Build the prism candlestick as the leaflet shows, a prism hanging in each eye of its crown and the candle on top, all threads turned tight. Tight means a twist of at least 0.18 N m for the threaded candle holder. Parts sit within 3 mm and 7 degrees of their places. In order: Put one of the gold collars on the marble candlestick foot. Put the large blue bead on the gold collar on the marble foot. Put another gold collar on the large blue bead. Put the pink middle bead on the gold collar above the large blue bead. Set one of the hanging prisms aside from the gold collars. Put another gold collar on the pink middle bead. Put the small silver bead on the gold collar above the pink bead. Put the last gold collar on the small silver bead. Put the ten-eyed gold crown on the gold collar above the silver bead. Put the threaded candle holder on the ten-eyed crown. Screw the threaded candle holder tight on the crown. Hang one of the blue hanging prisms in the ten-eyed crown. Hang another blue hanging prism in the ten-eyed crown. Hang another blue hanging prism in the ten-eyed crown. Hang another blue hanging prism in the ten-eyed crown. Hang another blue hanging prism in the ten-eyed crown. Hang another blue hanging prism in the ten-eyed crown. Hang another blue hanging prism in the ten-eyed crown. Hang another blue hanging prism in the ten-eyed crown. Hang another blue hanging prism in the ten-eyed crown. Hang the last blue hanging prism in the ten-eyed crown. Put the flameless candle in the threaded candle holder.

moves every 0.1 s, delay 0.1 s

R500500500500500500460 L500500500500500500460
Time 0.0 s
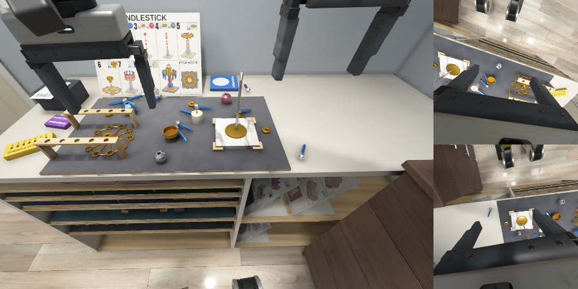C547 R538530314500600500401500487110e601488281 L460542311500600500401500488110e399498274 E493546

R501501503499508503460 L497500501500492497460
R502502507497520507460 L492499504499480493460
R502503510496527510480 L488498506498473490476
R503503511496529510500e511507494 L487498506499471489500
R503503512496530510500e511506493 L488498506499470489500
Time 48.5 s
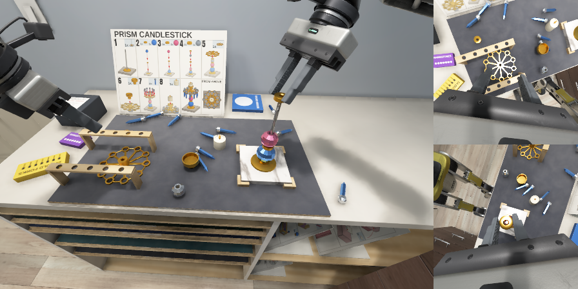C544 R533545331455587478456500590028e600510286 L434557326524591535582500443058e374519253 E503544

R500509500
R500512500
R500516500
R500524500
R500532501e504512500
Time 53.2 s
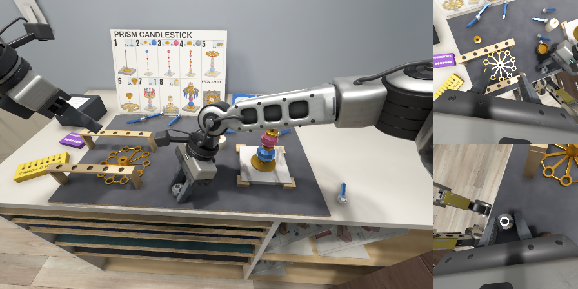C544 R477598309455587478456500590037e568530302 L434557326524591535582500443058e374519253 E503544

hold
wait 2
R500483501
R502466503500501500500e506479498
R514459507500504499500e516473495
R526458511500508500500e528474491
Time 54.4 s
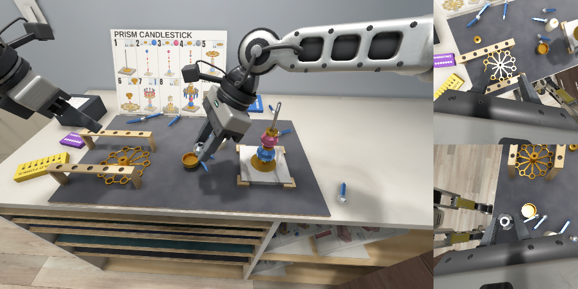C544 R494567316452587487474500596033e586512294 L434557326524591535582500442058e374519253 E503544

R540466516499510500500
R542468517500510500500
R543470517500511499500e523490479
R544472517500511499500e520491480
R542477516500510500500e518495482
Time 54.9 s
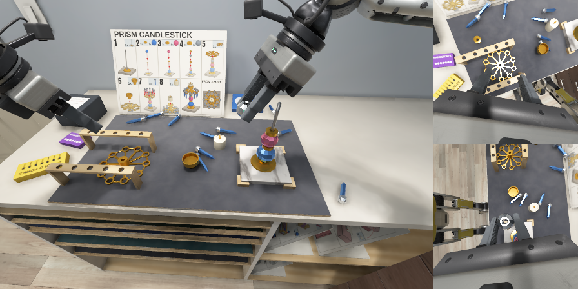C544 R517548325450586497494500600033e601506282 L434557326524591535582500442058e374519253 E503544

R535492513500507500500
R525506510500505500500
R513508506
R504503502500501499500
hold
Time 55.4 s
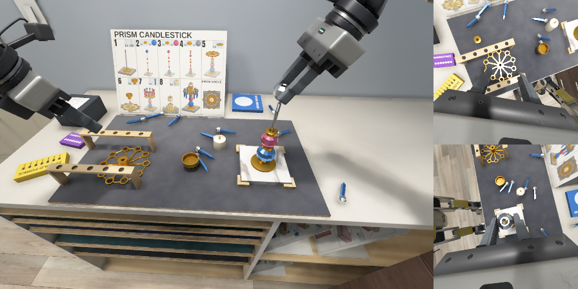C544 R533544331449586503506500600033e608507276 L434557326524591535582500442058e374519253 E503544

hold
hold
R500502500
R500504500
R500506500
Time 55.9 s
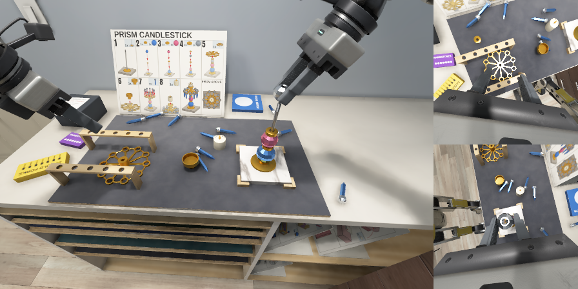C544 R534545332450587504507500600033e608506276 L434557326524591535582500443058e374519253 E503544

R500509500
R500513500
R500516500
R500521500
R500526500
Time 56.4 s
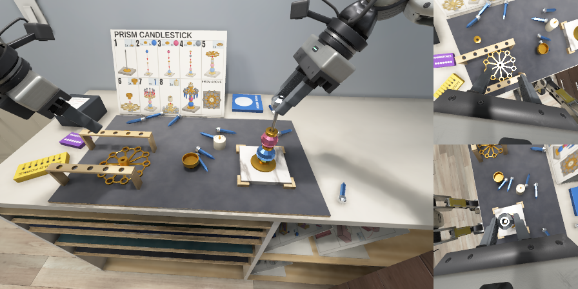C544 R534551331450587503507500600033e609509276 L434557326524591535582500442058e374519253 E503544

R501528500
R500527500
R500518500e501504500
R500508500500500500510
R500502500500500500509
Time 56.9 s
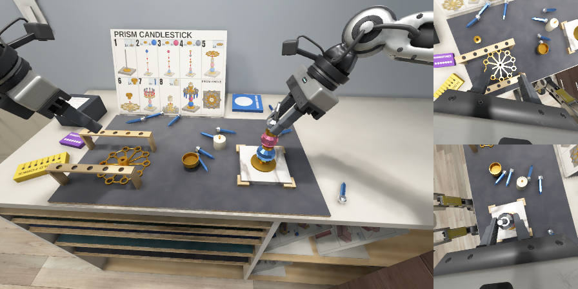C544 R534564332450587504507500600038e610514277 L434557326524591535582500443058e374519253 E503544

hold
hold
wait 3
R514494499 L495513520498493501483
R528487498 L490527540496485502500
R531482498 L490532546494483502500
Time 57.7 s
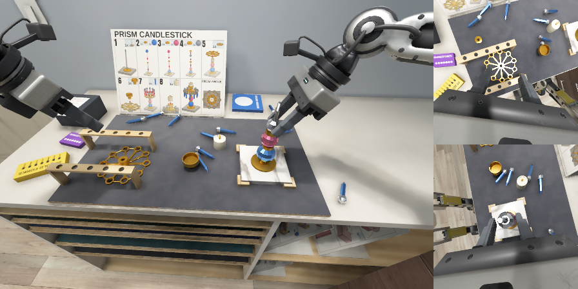C544 R534564331450587503506500600042e612514276 L434557327524591535583500444058e375517255 E503544

R528480497500502500500 L489531546495483501500
R530487493499514499500 L489531546496483501500
R534495489498527498500 L489531546495483502500
R536500486498532498500 L490531544495482502500
R537501485498533497500e519504460 L490532541496483502500
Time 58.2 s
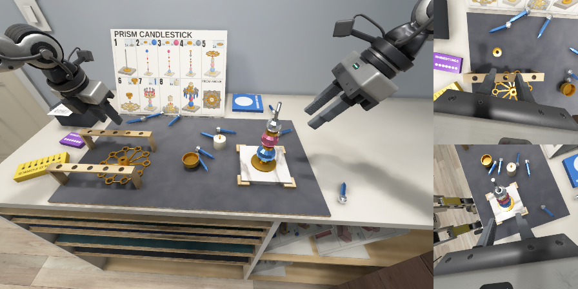C544 R554556328453587513528501596042e621514262 L427577355509595529597499476041e387512277 E503544

R537502485498533497500e516506461 L493534529498489502500
R537501485498533498500 L497533516499495501500
R538501484498532497500 L499521506500498500500
R535501485498530497500
R521501491499519499500
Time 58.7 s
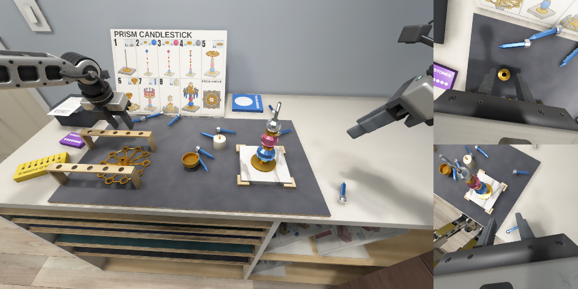C544 R575557319473590534579501561042e629519241 L425593368502597525600500493041e398517290 E503544

R507501498 L499500500
hold
hold
hold
hold
L500508500
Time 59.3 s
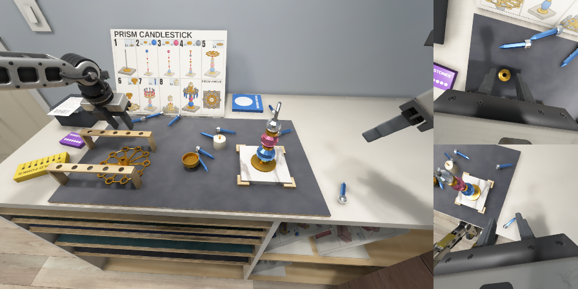C544 R580557317480590538588500547042e630522237 L424593368502597526600500493041e398518290 E503544

L501515499
R500500500 L501514499
L500509499e498509500
L499505500e498508500
L499503500e498505499
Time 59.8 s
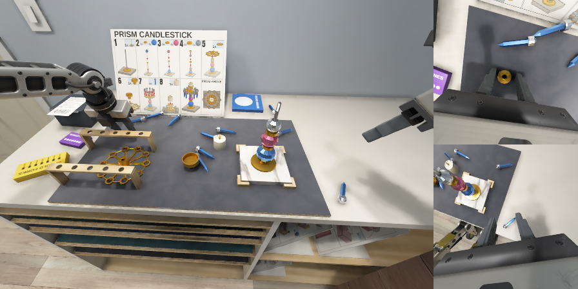C544 R580557317480590538588500547042e630522237 L425598368502597526600500493041e397521291 E503544

hold
L500500500
hold
L500500500500500500479
hold
hold
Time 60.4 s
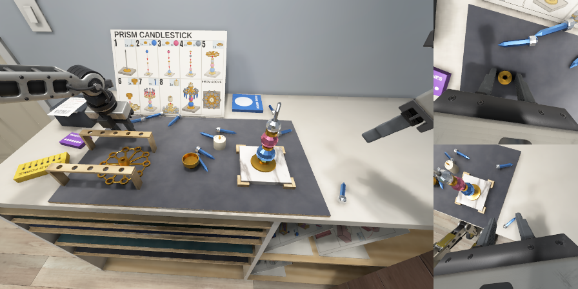C544 R580557317480590538588500547042e630522237 L424599368502597526600500493036e397522291 E503544

hold
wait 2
L502482500
L508465499500501500500
L524461493500505500500
L540467488500509500500
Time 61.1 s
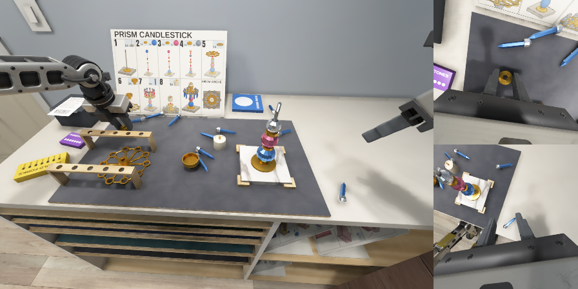C544 R580557317480590538588500547042e630522237 L426592368502596526600500493028e397519290 E503544

L548469486500510500500
L549469485499510500500
L549470484499511500500e515481506
L550471484500511500500
L551472484500511500500
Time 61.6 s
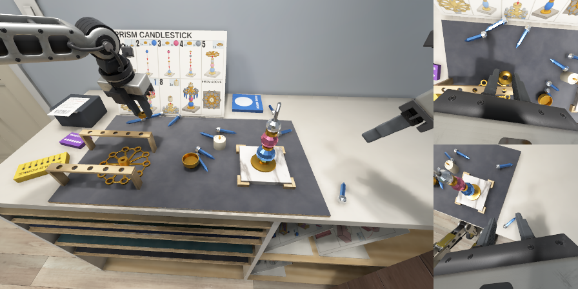C544 R580557317480590538588500547042e630522237 L451574360506597525597500474028e401510291 E503544

L551473484500511500500
L552476484499510499500
L552477483499510499500
L553477483500511500500e531484508
L553478483500511500500e534484507
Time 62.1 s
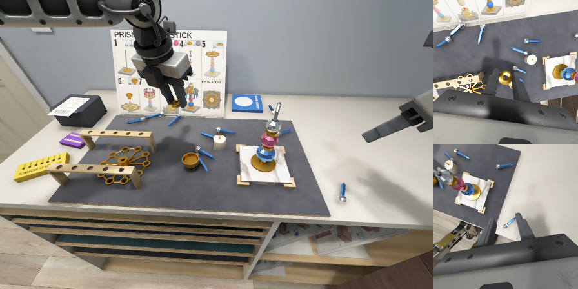C544 R580557317480590538588500547042e630522237 L477561351511597523590500457028e414502296 E503544

L554480483500511500500
L554482483500511499500
L555484483500510499500
L556486482500510500500
L556488482500511500500
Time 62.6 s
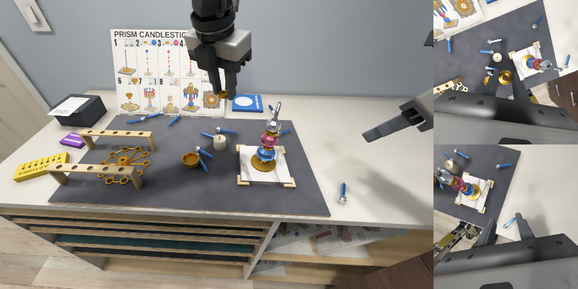C544 R580557317480590538588500547042e630522237 L510548340516597520578500438028e435495300 E503544

L553489483500510499500
L542497486500508499500
L529504490501506500500
L515504496
L505501499500501499500
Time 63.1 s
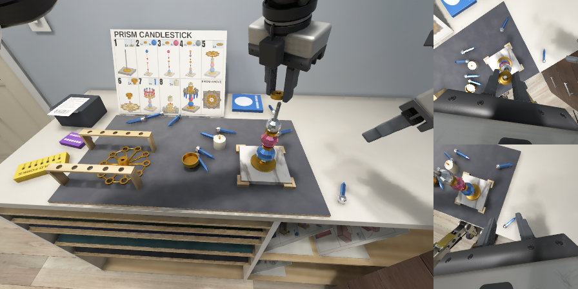C544 R580557317480590538588500547042e630522237 L535545332519597517567500425028e456495300 E503544

L500500500
hold
hold
hold
L499502501
L498504502
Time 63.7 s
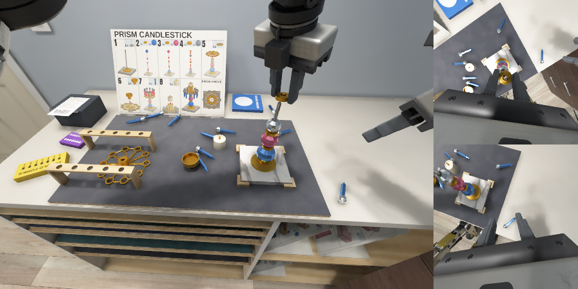C544 R580557317480590538588500547042e630522237 L536545332520597517566500425028e457496300 E503544

L498506502
L499508501
L500512500
L500516500
L500520500
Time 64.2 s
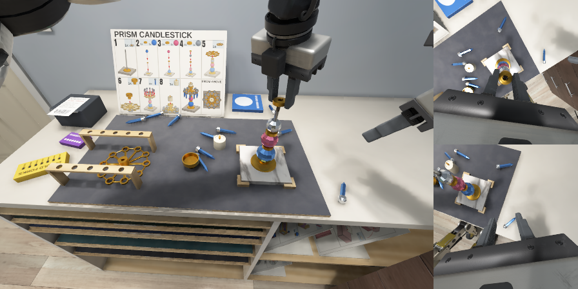C544 R580557317480590538588500547042e630522237 L536550332520597517566500425028e456497301 E503544

L500522500e501504502
L500516500e501502501
L500507500500500500510e501502501
L500502500
hold
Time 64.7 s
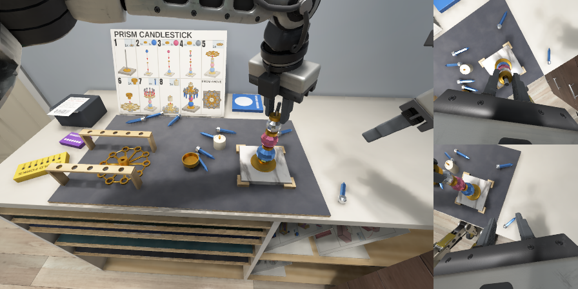C544 R580557317480590538588500547042e630522237 L536558332520597517566500425028e456500302 E503544

L500500500
hold
hold
L498485499
L496470497
L493468497
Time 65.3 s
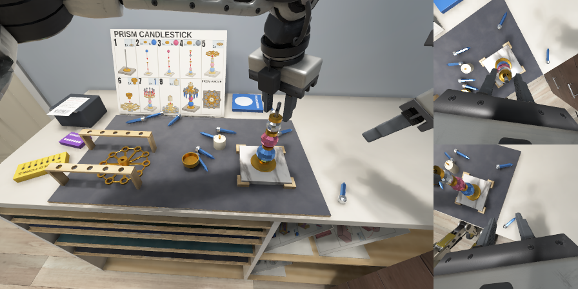C544 R580557317480590538588500547042e630522237 L535554332520597517566500425038e455499302 E503544

L487475496500499500500
L470490496500497500500
L453504495500495500500
L444512495500494501500
L444515496500494501500
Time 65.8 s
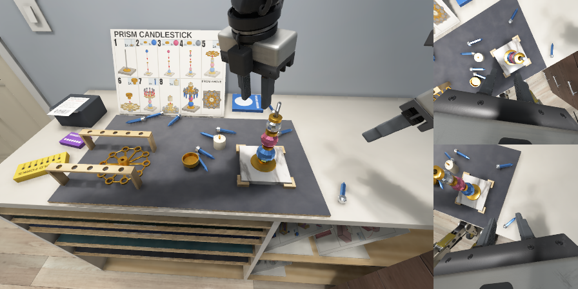C544 R580557317480590538588500547042e630522237 L519547330519596519570500429038e442493299 E503544

L446518497499493500500
L446520499499493500500e452507487
L446523500500494501500
L448523501500494501500
L448524502499494500500
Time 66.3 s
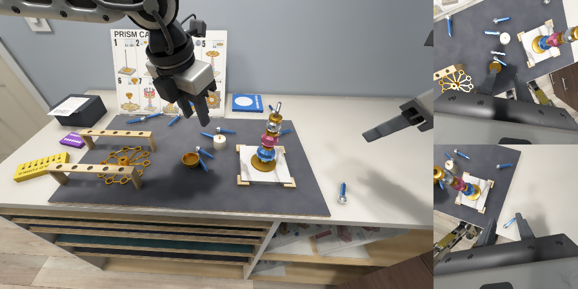C544 R580557317480590538588500547042e630522237 L488558329516596521578500438038e414497294 E503544

L448525503499494500500
L448526504500494501500
L449525505500494501500e468518477
L449526505500494500500e471517475
L449526505500494500500
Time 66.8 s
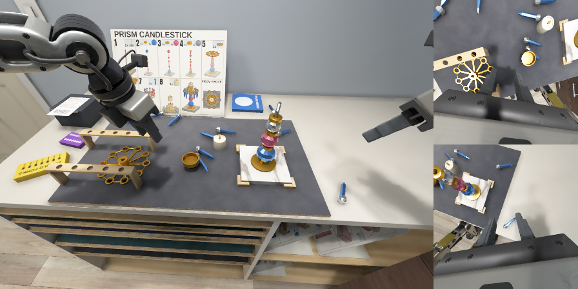C544 R580557317480590538588500547042e630522237 L459572331514597522585500447038e393508282 E503544

L449526505500494501500
L453527505500494501500
L467531503
L482533501500498501500
L493521501
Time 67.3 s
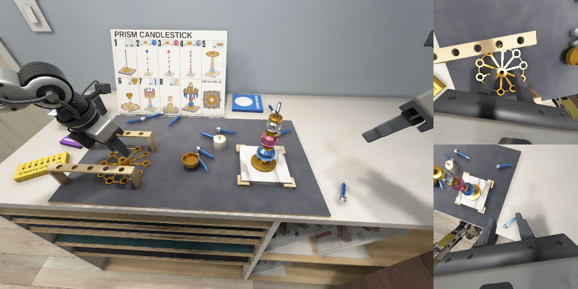C544 R580557317480590538588500547042e630522237 L436588333512597523589500455038e381519270 E503544

hold
hold
hold
L500507500
L500514500
L500513500
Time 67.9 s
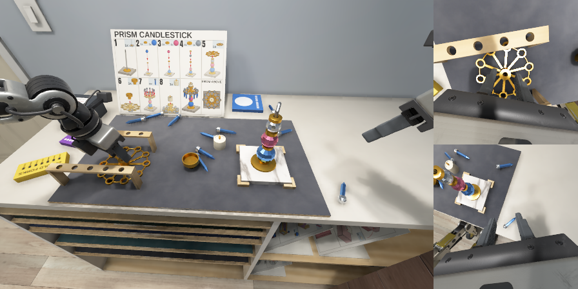C544 R580557317480590538588500547042e630522237 L435593334511597523590500456038e381521271 E503544

L501509500
L500505500
hold
hold
L500500500500500499478
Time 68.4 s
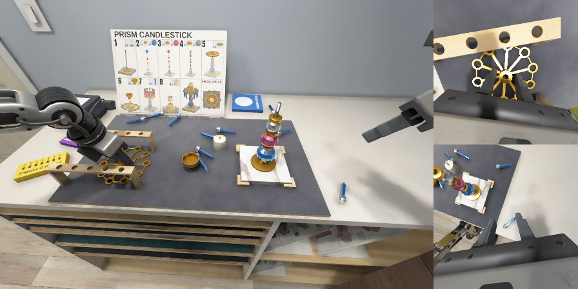C544 R580557317480590538588500547042e630522237 L435597334511597523590500456038e381522272 E503544

hold
L500500500500500500500
hold
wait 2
L500490501
L499482504499500500500
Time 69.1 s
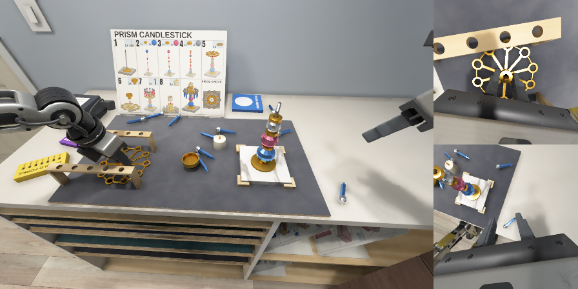C544 R580557317480590538588500547042e630522237 L435597334512597523590500456025e381522271 E503544

L498483508494500501500
L497488512488500501500
L497488513485500501500
L496488509484500501500
L495486503484500501500
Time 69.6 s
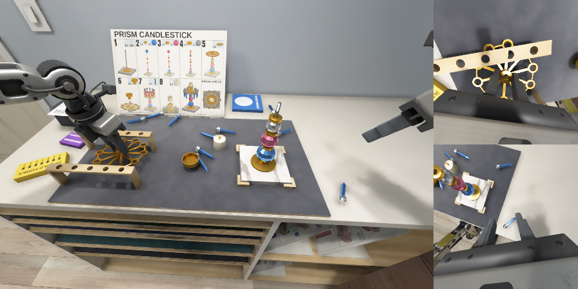C544 R580557317480590538588500547042e630522237 L434590338511599511590495456025e386518278 E503544

L495484498484500501500
L496485493489500501500
L497488489494500501500
L497491485
L498492483
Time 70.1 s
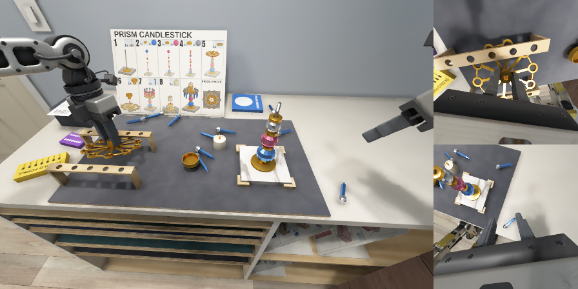C544 R580557317480590538588500547042e630522237 L432582337509599485590486459025e391516283 E503544

L499492483
L499492483
L499490484501500499500
L499488486504500499500
L500485488507500500500
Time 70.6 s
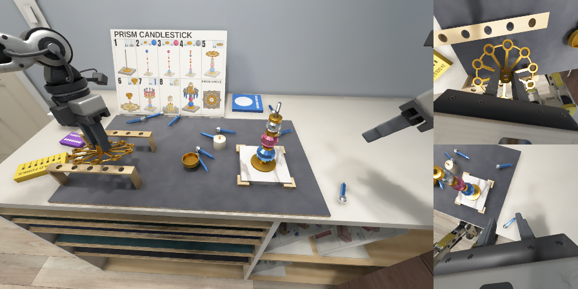C544 R580557317480590538588500547042e630522237 L431577327509598485590486459025e385515276 E503544

L503481490508501500500
L516479494508503499500
L531479497506506498500
L545479500505509498500
L554479502504510498500e523478525
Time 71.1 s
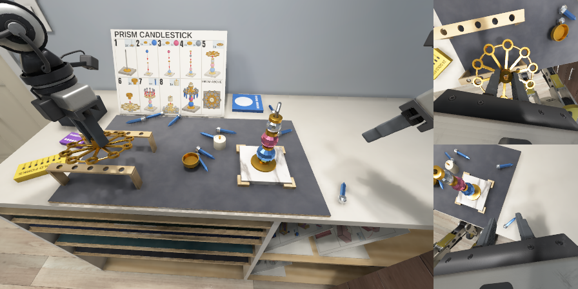C544 R580557317480590538588500547042e630522237 L438567323510599498588490453025e383514271 E503544

L557480502504511498500e529476527
L557479502504511498500
L556479502504511498500
L557479502504511498500
L557480503504511498500
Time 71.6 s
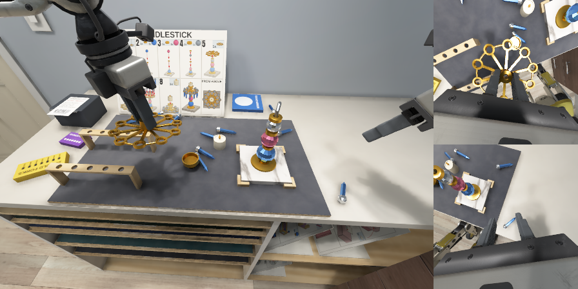C544 R580557317480590538588500547042e630522237 L469555323513599504576492435025e399502285 E503544

L557480504504511498500e542483519
L557480505504510498500e544484516
L557480506504510498500e546488514
L557485507504511497500e547493513
L558490508504511497500
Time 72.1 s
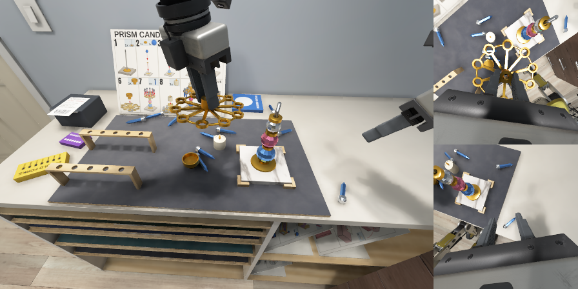C544 R580557317480590538588500547042e630522237 L501544325517598508560496420025e424494296 E503544

L558494510504511498500
L557499511504511498500
L546506509504508498500
L531510507503505499500
L515507505502503499500
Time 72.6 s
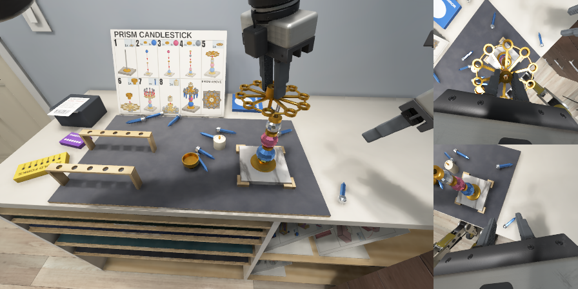C544 R580557317480590538588500547042e630522237 L531542330522597510543499410025e451495300 E503544

L504503502
hold
hold
hold
hold
L499501501
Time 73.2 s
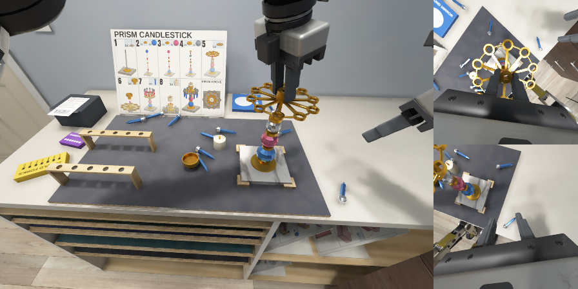C544 R580557317480590538588500547042e630522237 L535544331524597511541500409025e454497301 E503544

L498502501
L498505501
L499509501
L500518500
L500524500
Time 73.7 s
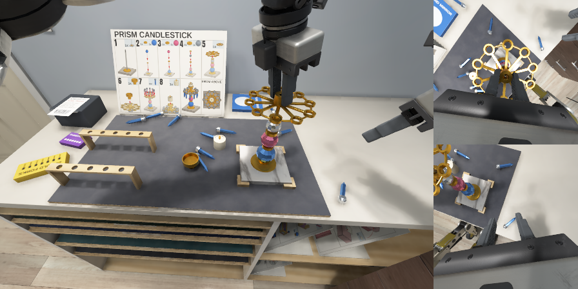C544 R580557317480590538588500547042e630522237 L535547331524597511541500409025e454498302 E503544

L500518500
L500508500500500500510
hold
L500501500
hold
hold
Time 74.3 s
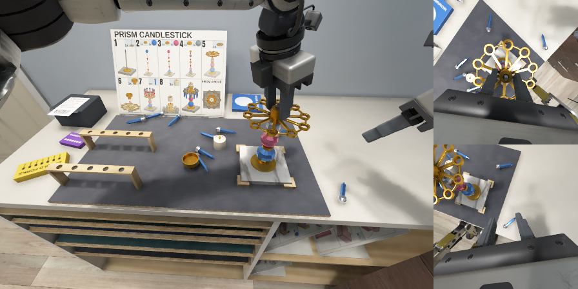C544 R580557317480590538588500547042e630522237 L535554331523597511541500409035e453501303 E503544

hold
L498486499
L494473498
L487472498499497500500
L478480499498494501500
L465493500497490503500e476489495
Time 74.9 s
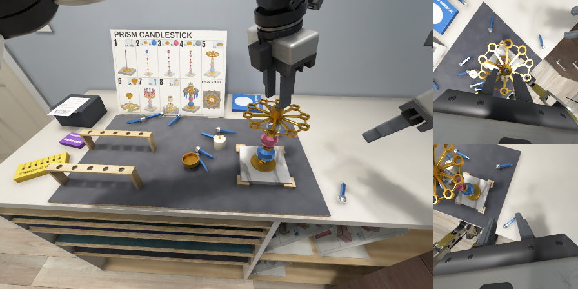C544 R580557317480590538588500547042e630522237 L532545331523597511543500410035e451497302 E503544

L456507500496486504523
L456522501496484505500
L460534501495484505500
L463540501495484505500
L464541500495484505500
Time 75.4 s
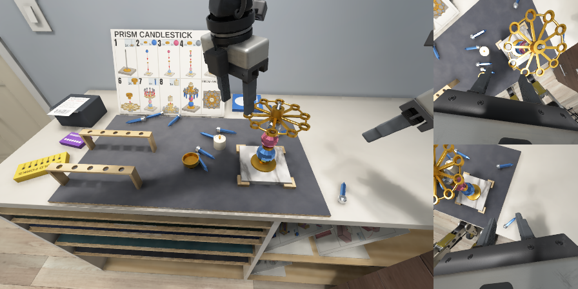C544 R580557317480590538588500547042e630522237 L512550331515598509562498422058e436496300 E503544

L464541500495484505500
L464541500496484505500
L465541500496484505500e484511500
L469541500496485504500e488513501
L479540500497490503500e493515503
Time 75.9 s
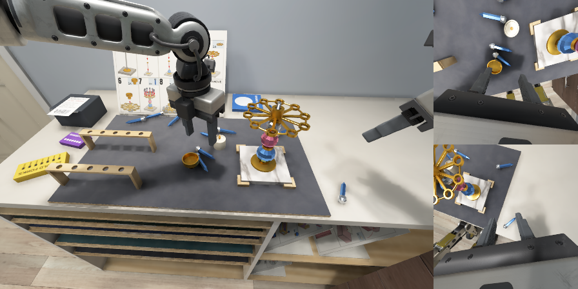C544 R580557317480590538588500547042e630522237 L492573331504600503584499445058e425503301 E503544

L488536500
L495521500500499500500
hold
hold
hold
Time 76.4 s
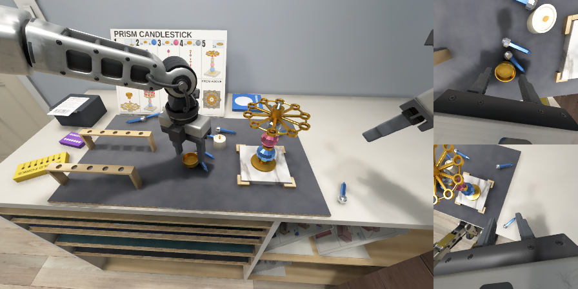C544 R580557317480590538588500547042e630522237 L484589331500600500590500456058e422509302 E503544

L500508500
L500515500
L500514500
L499509500
L499505500
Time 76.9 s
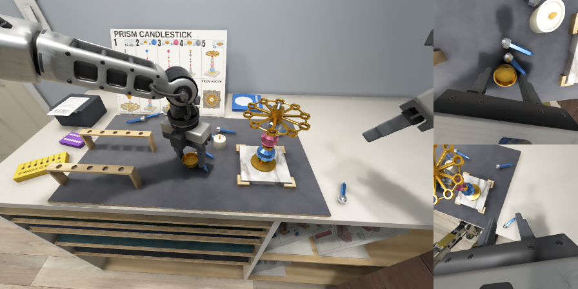C544 R580557317480590538588500547042e630522237 L484594331500600500590500456058e423511303 E503544

hold
hold
L500500500500500501478
hold
L500500500500500500500
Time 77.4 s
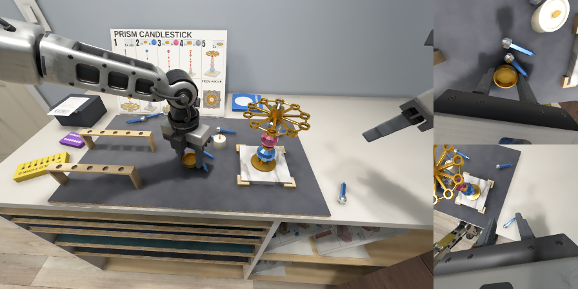C544 R580557317480590538588500547042e630522237 L484595331500600500590500456045e423512304 E503544

hold
hold
hold
L503480500500499500500
L507461500500496500500
L516451500500487500500
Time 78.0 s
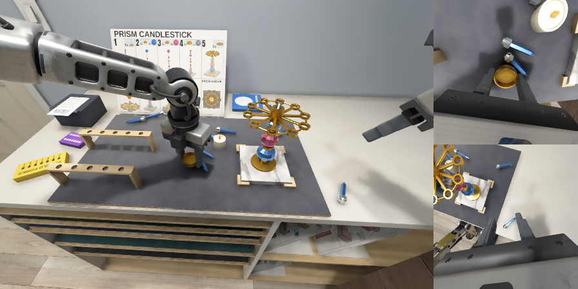C544 R580557317480590538588500547042e630522237 L484595331500600500590500456045e423510303 E503544

L526449500499477500500
L531448500499473500500e527471495
L532448500500473500500
L534449500500473500500
L536452500500473500500
